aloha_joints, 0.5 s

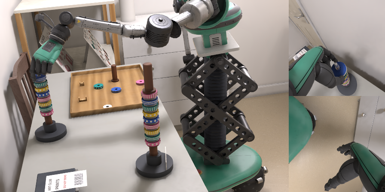R joints 37 68 -121 99 -158 35 -73, 7 -357 518, -69 16 -70, 60 -42 -68, 96, tips 15 -12 123, 21 106 124, 4 106 125, -13 107 122, -28 104 102. L joints 81 51 -53 56 39 -73 77, 684 536 1009, 34 -13 -93, -34 -94 0, 27, tips 15 -18 124, 15 -74 125, 6 -45 65, -10 -43 58, -22 -41 52. Torso joints 239. Base. Camera 242 1763 1460, 5 -91 -41, -100 -2 -7
[1.419, 0.886, -0.920, 0.970, 0.680, -1.266, 1.341, 0.28, 0.015, -0.018, 0.124, 0.015, -0.074, 0.125, 0.006, -0.045, 0.065, -0.010, -0.043, 0.058, -0.022, -0.041, 0.052, 0.641, 1.186, -2.116, 1.723, -2.757, 0.607, -1.269, 1.00, 0.015, -0.012, 0.123, 0.021, 0.106, 0.124, 0.004, 0.106, 0.125, -0.013, 0.107, 0.122, -0.028, 0.104, 0.102, 0.239, 0.000, 0.000, 0.000]

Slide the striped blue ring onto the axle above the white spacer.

[1.409, 0.889, -0.919, 0.975, 0.680, -1.261, 1.346, 0.12, 0.014, -0.025, 0.124, 0.016, -0.068, 0.125, 0.006, -0.045, 0.064, -0.010, -0.043, 0.057, -0.022, -0.041, 0.052, 0.642, 1.186, -2.116, 1.724, -2.756, 0.608, -1.270, 1.00, 0.015, -0.012, 0.123, 0.021, 0.106, 0.124, 0.004, 0.106, 0.125, -0.013, 0.107, 0.122, -0.028, 0.104, 0.102, 0.239, 0.000, 0.000, 0.000]
